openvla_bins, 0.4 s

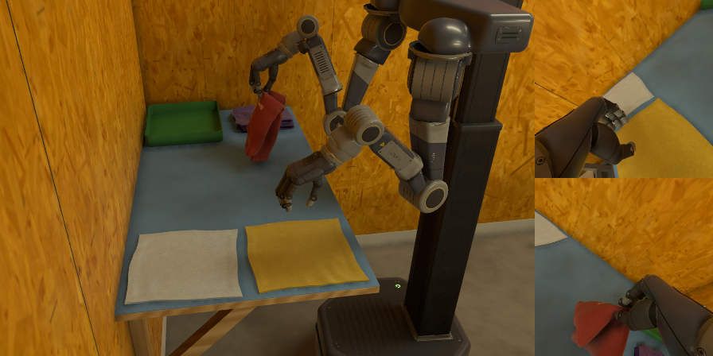R -18 -259 1498, -13 87 47, -98 -4 -19, 0, tips 15 38 125, 22 51 126, 5 50 126, -13 47 122, -28 49 109. L 72 55 1143, -8 86 50, 99 4 9, 35, tips 15 -22 124, 21 -72 126, 4 -72 126, -13 -72 121, -28 -74 109. Base. Camera 1564, -1 -87 -50

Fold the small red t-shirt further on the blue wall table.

121 134 131 130 131 123 0 128 128 128 128 128 128 128 128 128 128 128 128 128 128 128 128 128 128 128 128 128 94 128 128 128 128 128 128 128 128 128 128 128 128 128 128 128 128 128 128
